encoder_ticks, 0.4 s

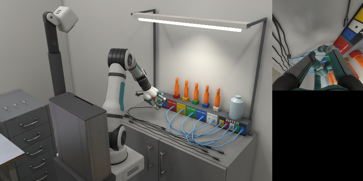R joints -31 23 103 -34 49 90, 603 201 78, 36 -27 -89, 70 -55 45, 39, tips 0 28 100, 13 -5 146, 16 22 108, -16 22 108, -14 -4 146. Torso joints 528. Base. Camera -586 -856 875, 63 67 -39, 72 -70 -3
1699,2310,3215,1663,2603,3074,39,0,28,100,13,-5,146,16,22,108,-16,22,108,-14,-4,146,528,0,0,2048

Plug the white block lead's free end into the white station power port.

1723,2297,3245,1695,2711,3309,39,0,28,100,13,-5,147,16,22,109,-16,22,108,-14,-4,146,528,0,0,2048
